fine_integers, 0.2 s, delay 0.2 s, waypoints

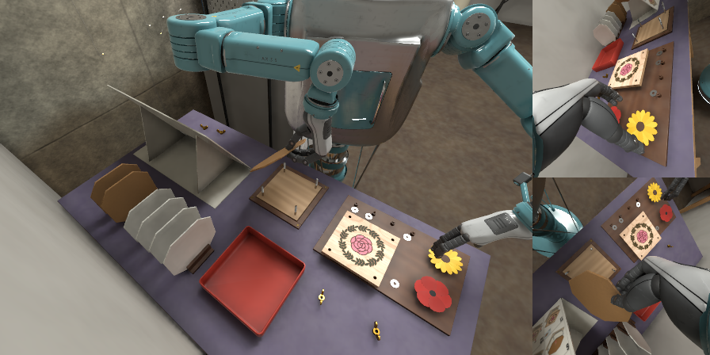R 396 -113 232, -15 -67 -72, 35 65 -68, 0, tips 15 38 124, 21 53 125, 4 52 126. L 477 299 81, 0 0 -100, -38 92 0, 89, tips 15 5 125, 21 -98 125, 4 -99 125. Base. Camera 830 -54 656, -61 -18 -77, -25 97 -3
39624,-11333,23202,-6040,-28408,11676,0,1496,3794,12413,2079,5350,12469,432,5226,12565,47687,29908,8071,-6126,30802,-2,8924,1535,542,12483,2105,-9825,12546,419,-9938,12524,0,0,0

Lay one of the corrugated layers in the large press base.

37252,-9220,18973,-4965,-28506,12333,0,1442,4484,12208,2055,4959,12318,385,4879,12363,47683,29910,8088,-6171,30789,15,8938,1549,539,12486,2100,-9847,12541,417,-9867,12525,-4,1,0
